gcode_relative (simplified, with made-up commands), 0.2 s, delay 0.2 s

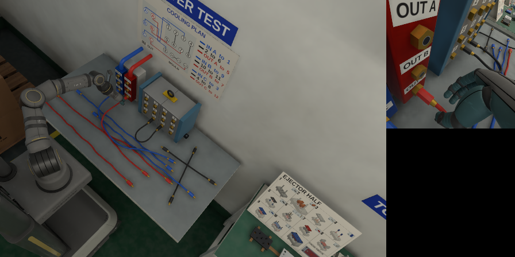R 571 140 89, 33 23 -92, 10 -97 -21, 24, tips 12 21 104, 18 58 105, 3 57 105. Base. Camera -60 -570 1392, 50 19 -84, 61 -77 19

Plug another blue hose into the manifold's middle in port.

G91 G1 X-21.8 Y1.3 Z3.0 A-2.7 B-0.4 C13.0 S24.3
